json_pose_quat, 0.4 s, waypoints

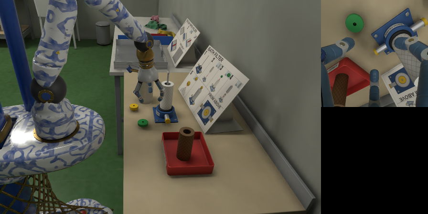R 429 149 143, 15 7 -99, 91 37 16, 72, tips 0 -44 146, 38 22 146, -38 22 147. Base. Camera 271 -787 691, 18 82 -54, 98 -18 6
{"arm": {"position": [0.429, 0.149, 0.143], "rotation": [0.043, 0.556, 0.827, 0.071], "gripper": 0.072, "thumb": [0.000, -0.044, 0.146], "index": [0.038, 0.022, 0.146], "middle": [-0.038, 0.022, 0.147]}, "base": [0.000, 0.000, 0.000]}

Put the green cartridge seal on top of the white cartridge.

{"arm": {"position": [0.398, 0.129, 0.057], "rotation": [0.000, 0.566, 0.824, 0.002], "middle": [-0.039, 0.022, 0.146]}}
